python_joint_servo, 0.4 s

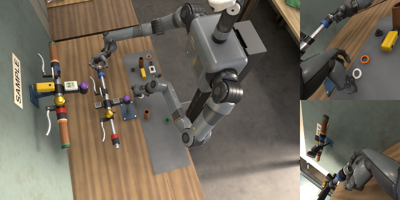R joints 18 32 -4 54 140 -68 -21, 593 -241 1016, -1 100 10, 99 0 10, 17, tips 17 23 108, 26 69 109, 6 44 65, -13 42 58. L joints 27 27 -83 107 -6 -67 71, 380 -77 894, 0 0 -100, -89 45 0, 28, tips 17 -16 108, 27 -77 109, 6 -44 75, -13 -41 66. Torso joints 818. Base. Camera 521 539 2210, -13 -39 -91, -97 25 3
right.servo_j([0.313, 0.566, -0.061, 0.942, 2.435, -1.187, -0.369])
right.gripper.move(0.017)
right.move_thumb(0.017, 0.023, 0.108)
right.move_index(0.026, 0.069, 0.109)
right.move_middle(0.006, 0.044, 0.065)
right.move_ring(-0.013, 0.042, 0.058)
left.servo_j([0.465, 0.480, -1.449, 1.874, -0.107, -1.161, 1.231])
left.gripper.move(0.028)
left.move_thumb(0.017, -0.016, 0.108)
left.move_index(0.027, -0.077, 0.109)
left.move_middle(0.006, -0.044, 0.075)
left.move_ring(-0.013, -0.041, 0.066)
torso.move(0.818)
base.move(0.000, 0.000, 0.000)

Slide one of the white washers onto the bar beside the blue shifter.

right.servo_j([0.312, 0.566, -0.062, 0.945, 2.435, -1.186, -0.369])
right.gripper.move(0.014)
right.move_thumb(0.017, 0.024, 0.108)
right.move_index(0.026, 0.066, 0.108)
right.move_ring(-0.013, 0.041, 0.059)
left.servo_j([0.463, 0.477, -1.451, 1.864, -0.111, -1.153, 1.233])
left.move_thumb(0.017, -0.017, 0.108)
left.move_index(0.027, -0.078, 0.109)
left.move_ring(-0.013, -0.041, 0.067)
